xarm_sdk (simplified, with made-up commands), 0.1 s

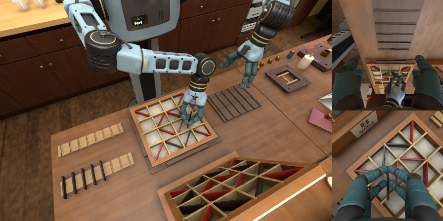R 513 -2 78, 33 -31 -89, -67 -74 1, 0, tips 19 -6 130, 19 7 130, -19 10 131, -19 -9 131. L 448 233 172, 0 -30 -95, 100 0 0, 112, tips 19 66 131, 19 -66 131, -19 -66 131, -19 66 131. Base. Camera 767 -214 622, -51 22 -83, 42 91 -1
right.set_servo_cartesian([513.2, -2.1, 77.9, 179.5, -27.0, -41.8])
right.set_gripper_position(0)
right.move_thumb(18.6, -6.5, 130.2)
right.move_index(18.6, 6.8, 130.4)
right.move_middle(-18.6, 10.0, 130.9)
right.move_ring(-18.6, -8.8, 130.9)
left.set_servo_cartesian([448.5, 232.8, 171.5, -180.0, 17.4, 89.8])
left.set_gripper_position(850)
left.move_thumb(18.7, 66.1, 131.1)
left.move_index(18.6, -66.1, 130.9)
left.move_middle(-18.6, -66.2, 131.0)
left.move_ring(-18.6, 66.3, 131.0)
base.move(0.0, 0.0, 0.0)

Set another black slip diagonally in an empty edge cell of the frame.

right.set_servo_cartesian([509.2, 24.1, 68.3, 180.0, -27.5, -45.1])
right.set_gripper_position(1)
right.move_thumb(18.6, -5.1, 130.1)
right.move_index(18.6, 3.7, 129.2)
right.move_middle(-18.6, 6.0, 129.5)
right.move_ring(-18.6, -4.6, 129.7)
left.set_servo_cartesian([448.4, 232.6, 171.6, -180.0, 17.4, 89.8])
left.move_thumb(18.7, 66.0, 131.2)
left.move_index(18.6, -66.0, 130.9)
left.move_middle(-18.6, -66.1, 130.8)
left.move_ring(-18.6, 65.9, 130.8)
